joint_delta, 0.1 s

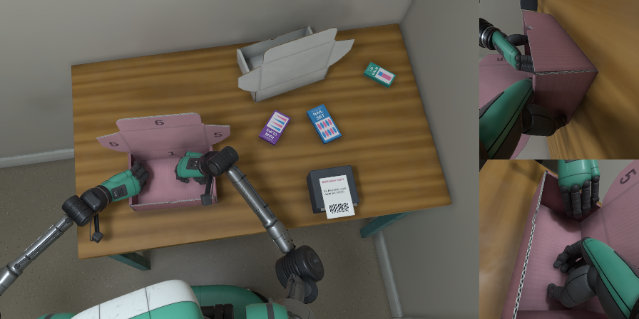R joints 41 20 -36 93 55 -82 -34, 497 -34 819, -3 -6 -100, 29 95 -7, 28, tips 15 25 124, 21 68 125, 4 69 125, -13 69 122, -28 71 109. L joints 34 58 -48 115 52 -33 -52, 517 146 830, 69 5 -72, -8 100 -1, 9, tips 15 -43 124, 21 -66 124, 4 -67 124, -12 -66 121, -27 -69 109. Torso joints 238. Base. Camera 127 -153 2111, 31 -1 -95, -5 -100 0

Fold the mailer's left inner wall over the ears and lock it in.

R496500486483487500494504t500500500i501508502m500500500r500500500l500500500 L503497498497503501495505t500509501i500499501m500500500r500498500l500501500 T499 B500500500
